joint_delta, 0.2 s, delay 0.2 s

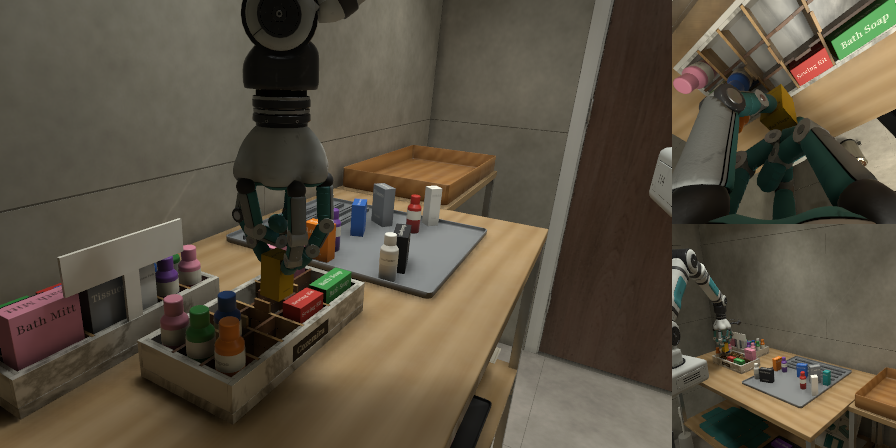R joints -25 40 88 1 53 -145, 597 259 142, -2 0 -100, -98 17 2, 24, tips 0 -26 145, -20 7 92, 10 14 147, -10 14 147, 14 5 119. Torso joints 721. Base. Camera 377 707 354, 32 -89 -32, -94 -35 5

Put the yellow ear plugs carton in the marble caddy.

R506567490516455476485t500507497i500500502m497494498r501496498l504501495
